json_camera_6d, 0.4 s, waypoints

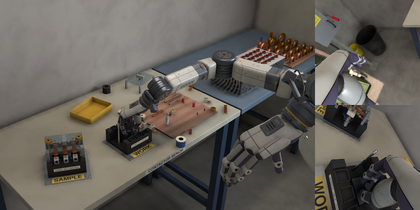R -111 107 1498, -8 85 52, -100 -6 -5, 10, tips 15 35 124, 24 58 125, 6 60 125, -10 43 56, -22 41 51. L 197 137 784, -3 86 51, 99 -6 16, 96, tips 15 12 123, 21 -106 124, 4 -106 125, -13 -107 122, -28 -104 102. Base. Camera 904, 3 -86 -51
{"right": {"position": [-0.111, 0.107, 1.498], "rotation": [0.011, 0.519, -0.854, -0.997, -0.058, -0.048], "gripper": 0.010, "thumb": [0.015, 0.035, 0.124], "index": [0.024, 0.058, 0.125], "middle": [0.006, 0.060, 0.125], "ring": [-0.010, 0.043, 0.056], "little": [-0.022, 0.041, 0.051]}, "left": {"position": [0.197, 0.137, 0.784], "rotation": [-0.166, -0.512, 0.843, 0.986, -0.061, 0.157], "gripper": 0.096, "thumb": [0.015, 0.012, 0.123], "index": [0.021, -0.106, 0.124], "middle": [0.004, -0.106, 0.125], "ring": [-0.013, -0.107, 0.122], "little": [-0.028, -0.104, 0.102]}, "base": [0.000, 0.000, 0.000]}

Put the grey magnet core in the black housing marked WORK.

{"right": {"position": [-0.111, 0.107, 1.498], "rotation": [0.011, 0.520, -0.854, -0.997, -0.059, -0.049], "gripper": 0.014, "thumb": [0.015, 0.031, 0.124], "index": [0.024, 0.062, 0.125], "middle": [0.006, 0.063, 0.125], "ring": [-0.010, 0.043, 0.056], "little": [-0.021, 0.041, 0.052]}, "left": {"position": [0.197, 0.137, 0.784], "rotation": [-0.166, -0.512, 0.843, 0.986, -0.061, 0.157], "gripper": 0.096, "thumb": [0.015, 0.012, 0.123], "index": [0.021, -0.106, 0.124], "middle": [0.004, -0.106, 0.125], "ring": [-0.013, -0.107, 0.122], "little": [-0.028, -0.104, 0.102]}, "base": [0.000, 0.000, 0.000]}
